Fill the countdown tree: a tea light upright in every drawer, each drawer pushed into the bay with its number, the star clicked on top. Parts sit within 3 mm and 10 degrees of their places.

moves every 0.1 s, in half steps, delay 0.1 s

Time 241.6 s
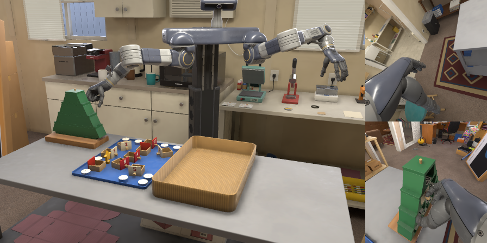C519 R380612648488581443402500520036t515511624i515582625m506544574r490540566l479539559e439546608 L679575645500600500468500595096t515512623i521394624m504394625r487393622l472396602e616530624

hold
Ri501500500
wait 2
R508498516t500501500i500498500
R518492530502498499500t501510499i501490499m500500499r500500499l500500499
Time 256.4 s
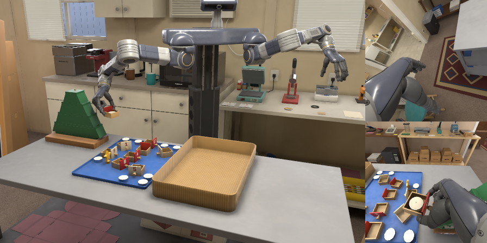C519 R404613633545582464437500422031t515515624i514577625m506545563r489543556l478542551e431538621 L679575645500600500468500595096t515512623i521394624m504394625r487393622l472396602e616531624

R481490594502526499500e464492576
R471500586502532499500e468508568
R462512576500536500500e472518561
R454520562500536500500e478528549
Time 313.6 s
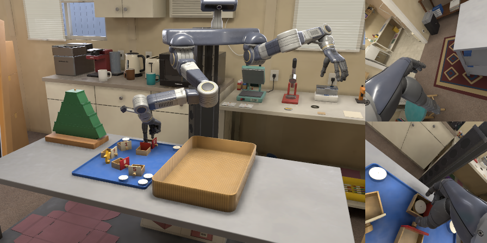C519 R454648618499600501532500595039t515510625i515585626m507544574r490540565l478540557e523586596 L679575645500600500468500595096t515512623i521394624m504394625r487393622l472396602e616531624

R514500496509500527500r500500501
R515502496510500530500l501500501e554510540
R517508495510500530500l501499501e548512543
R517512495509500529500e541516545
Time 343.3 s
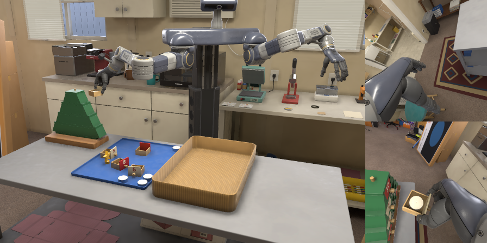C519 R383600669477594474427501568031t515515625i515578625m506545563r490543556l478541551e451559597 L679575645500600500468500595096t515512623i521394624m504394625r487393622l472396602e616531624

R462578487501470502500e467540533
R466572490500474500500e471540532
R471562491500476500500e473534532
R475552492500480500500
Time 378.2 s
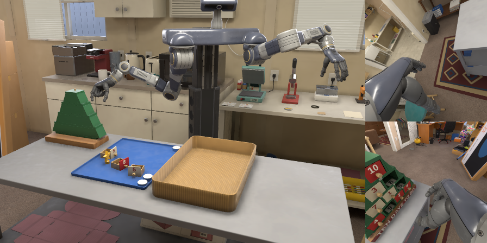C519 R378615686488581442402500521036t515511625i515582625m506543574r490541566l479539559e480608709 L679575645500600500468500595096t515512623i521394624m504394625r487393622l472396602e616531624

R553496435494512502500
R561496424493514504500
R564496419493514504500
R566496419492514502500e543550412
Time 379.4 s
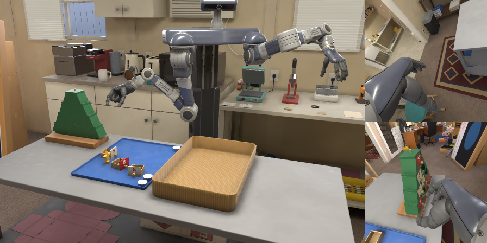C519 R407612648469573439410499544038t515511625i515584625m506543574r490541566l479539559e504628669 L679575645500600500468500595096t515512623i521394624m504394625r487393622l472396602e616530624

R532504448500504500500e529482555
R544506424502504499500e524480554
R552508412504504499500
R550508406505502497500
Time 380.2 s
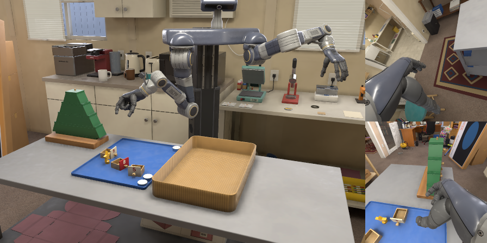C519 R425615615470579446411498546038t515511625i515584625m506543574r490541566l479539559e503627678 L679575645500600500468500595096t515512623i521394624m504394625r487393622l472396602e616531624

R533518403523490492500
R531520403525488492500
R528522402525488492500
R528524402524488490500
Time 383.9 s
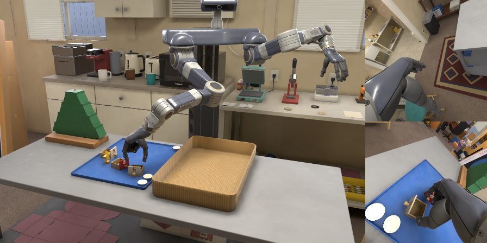C519 R447640547500600500401500517038t515511625i515584625m506543574r490541566l479539559e529585599 L679575645500600500468500595096t515512623i521394624m504394625r487393622l472396602e616531624

Re505438480
R500502500e501438481
Re498450486
hold
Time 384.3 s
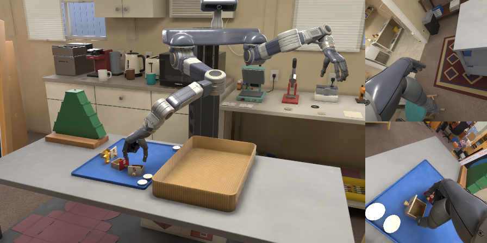C519 R447640547500600500401500517038t515511625i515584625m506543574r490541566l479539559e530571594 L679575645500600500468500595096t515512623i521394624m504394625r487393622l472396602e616531624

hold
hold
hold
R501522496
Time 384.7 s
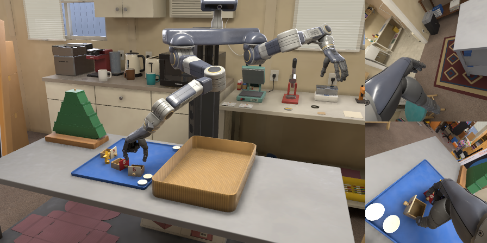C519 R447640547500600500401500517038t515511625i515584625m506543574r490541566l479539559e530568594 L679575645500600500468500595096t515512623i521394624m504394625r487393622l472396602e616530624

R499540496500498500500
R499542498
R499538498e491514498
R499532498
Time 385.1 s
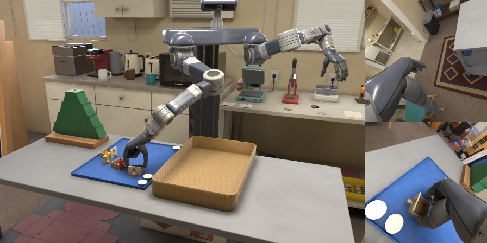C519 R447648547500600500401500516038t515511625i515584625m506543574r490541566l479539559e529572594 L679575645500600500468500595096t515512623i521394624m504394625r487393622l472396602e616530624

R501526498
R501516498
hold
hold
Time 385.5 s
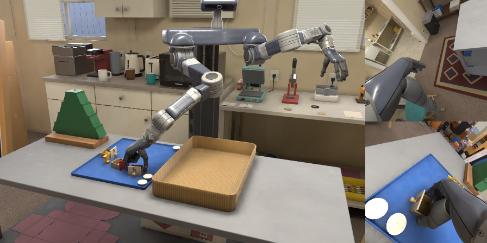C519 R447652547500600499401500516038t515511625i515584625m506543574r490541566l479539559e528575594 L679575645500600500468500595096t515512623i521394624m504394625r487393622l472396602e616531624

hold
Rt500508500i500492500
Rt500512500i500488500
Ri500488500
Rt501503499i501496499
Rt501510498i501489498m500500497r500500497l500500498
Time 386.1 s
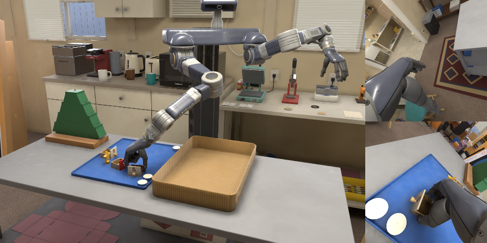C519 R447652547500600499401500516032t515514625i515579626m506543574r490541566l479539559e528575594 L679575645500600500468500595096t515512623i521394624m504394625r487393622l472396602e616531624

Rt501519497i502482497
Rt501521497i502481497m500500497l501500497
Rt501522496i502479496m500500497r500500497
Rm500500497l501501498
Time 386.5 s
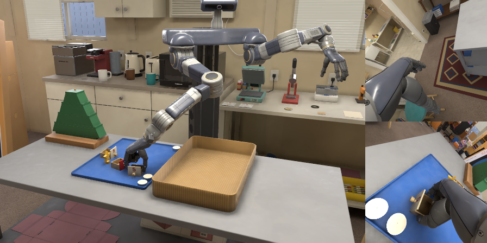C519 R447652547500600499401500516031t515515624i515579625m506543571r490541563l479539557e528575594 L679575645500600500468500595096t515512623i521394624m504394625r487393622l472396602e616531624

Rm500500497r500500497l500500498
R500498500502502499500m500500497r500500497l500500498
R502488499502506499500
R504486499500512500500m500500497r499500497l500501498
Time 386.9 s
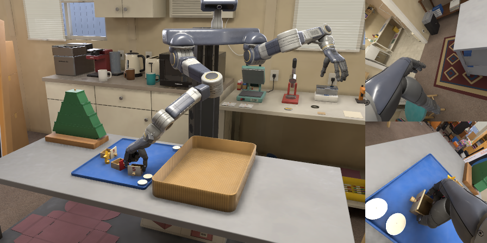C519 R447651547500600500401500517031t515515624i514579625m506544567r491540560l479539554e527575594 L679575645500600500468500595096t515512623i521394624m504394625r487393622l472396602e616531624

R504494501500520500500
R505500503500528500500m500500497r500501498l500501498
R505502505500534500500
R507502504500534500500e483496492
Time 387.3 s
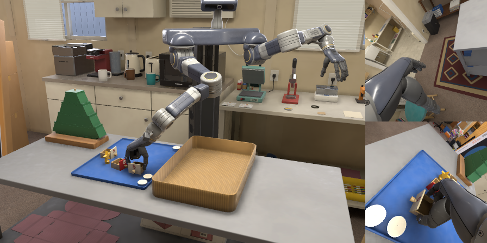C519 R448649548500600500406500534031t515515624i514579625m506544564r490541557l478541552e526575593 L679575645500600500468500595096t515512623i521394624m504394625r487393622l472396602e616531624

R508502506500534500500m500501499r499501499l500501499
R508502506500536500500
R507502504502534499500
R507502504502530499500m500501500r500501499
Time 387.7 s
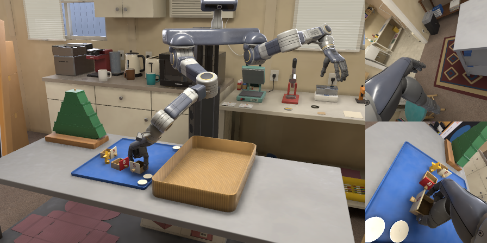C519 R450649550500600500421500561031t515515624i514579625m506544563r490542556l478542551e520575591 L679575645500600500468500595096t515512623i521394624m504394625r487393622l472396602e616531624

R507502502500528500500e479492489
R507504502500526500500
R505502503500522500500
R504502501500518500500
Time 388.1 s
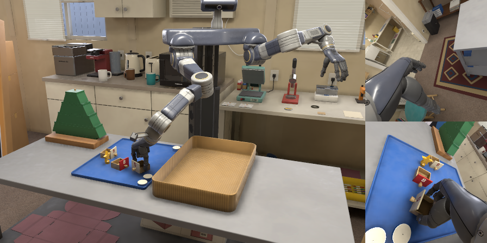C519 R451649551499600500433499574031t515515624i514579625m506545563r490543556l478542551e516574589 L679575645500600500468500595096t515512623i521394624m504394625r487393622l472396602e616531624

R504504501499516498500
R502510501499512498500
R502516499500508500500
R501516498
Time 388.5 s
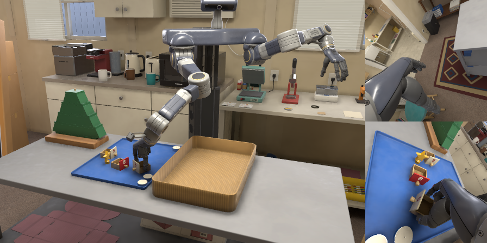C519 R452650551500600500441500581031t515515624i514579625m506545563r490543556l478542551e513574588 L679575645500600500468500595096t515512623i521394624m504394625r487393622l472396602e616531624

hold
Rt500521496i503478496
hold
hold
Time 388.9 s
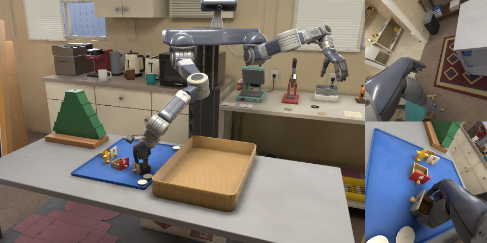C519 R452652551500600500442500581031t514515624i515579625m506545563r490543556l478542551e512575588 L679575645500600500468500595096t515512623i521394624m504394625r487393622l472396602e616531624

Rt500511499i501489499
Rt501500500i499500500
Rt501498500i499501500
Rt501497500i500502500
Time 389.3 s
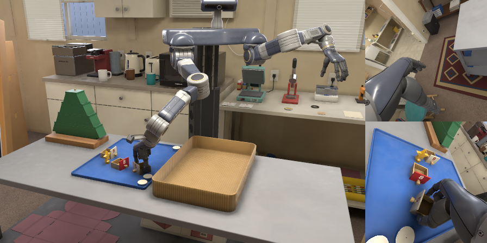C519 R452652551500600500442500581033t514514624i514580625m506545563r490543556l478542551e512575588 L679575645500600500468500595096t515512623i521394624m504394625r487393622l472396602e616531624

Rt500497500i500503500
Rt500497500i500503500
Ri500502500m500499502r500499502l500499501
Rm500499506r500499504l500499504
Rl500499503
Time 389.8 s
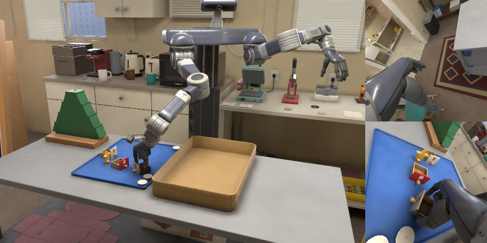C519 R452652551500600500442500581039t514510624i514583625m506545563r490542556l478541551e512575588 L679575645500600500468500595096t515512623i521394624m504394625r487393622l472396602e616531624

Rm500500506r500499506l501499505
Ri501500500m500500505
Rm500499505r500500504l500500503
Rr500500502l500500502
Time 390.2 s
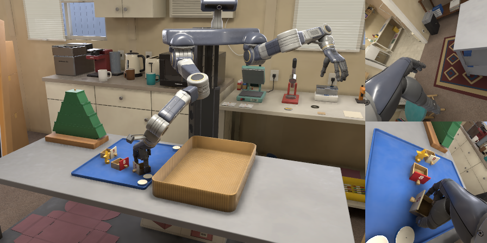C519 R452652551500600500442500581039t515510624i515583625m506544571r490541563l478540556e512575588 L679575645500600500468500595096t515512623i521394624m504394625r487393622l472396602e616531624

Rr500500502
hold
R499504498l501500501
hold
hold
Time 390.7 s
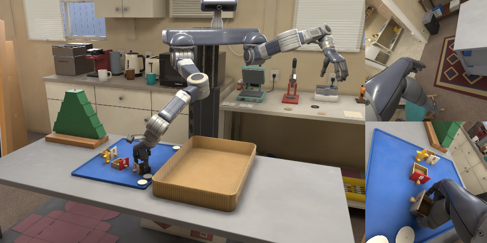C519 R452652551500600500442500581038t515510624i515583625m506543574r490541565l478540559e512575588 L679575645500600500468500595096t515512623i521394624m504394625r487393622l472396602e616531624

Rl500499501
hold
R501500498t501504500i500496500
R501482498i500495500
R501462496500498500500t500504500e513474495
R504456491500488500500t500504500i500497500
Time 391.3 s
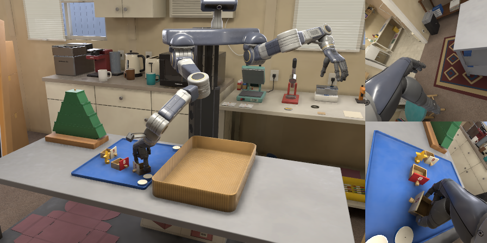C519 R452649551500600500442500581034t515513624i515580625m506543574r490541566l478539560e513575588 L679575645500600500468500595096t515512623i521394624m504394625r487393622l472396602e616531624

R509462485500478500500t500507499i500493499m500500499l500500499
R510480481502470501500t501514498i501485498m500500497r500500497l501500497
R509496479502466501500t500501500i500498500m500501500r500499500l501500500
R509504479500466500500t500496501i500506501e530498511
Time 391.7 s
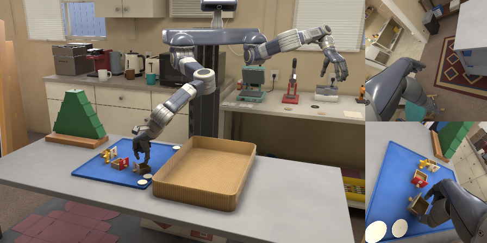C519 R454642548500600501428499569018t516523623i516569624m506543572r490541564l479539558e518570589 L679575645500600500468500595096t515512623i521394624m504394625r487393622l472396602e616531624

R509504479500466500500i499509501m500500502r500500502e530496513
R509502479500466500500l500500501e528500513
R509502479500464500500e528500513
R511502479500464500500e528498513
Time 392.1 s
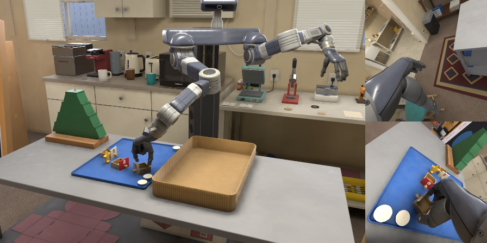C519 R456642543500600500410500544029t515516625i515577625m506543574r490540566l479539560e526571592 L679575645500600500468500595096t515512623i521394624m504394625r487393622l472396602e616531624

R511502479500466500500e526498514
R509502479500466500500e524494512
R509504479500466500500
R509504479500466500500
